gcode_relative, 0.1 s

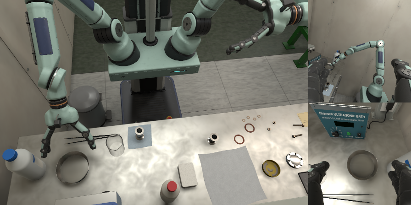R 620 -404 1037, 60 -1 -80, 1 -100 1, 152, tips 0 -88 177, 15 91 178, -15 87 178. L 419 186 1413, -6 -100 -7, -91 2 42, 152, tips 0 92 177, 15 -91 178, -15 -91 178. Camera 955 -142 1876, -51 9 -86, 14 99 2

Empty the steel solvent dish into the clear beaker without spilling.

T1 G91 G1 X1.2 Y-1.9 Z-6.3 A0.1 B0.1 C-0.2 S152.2
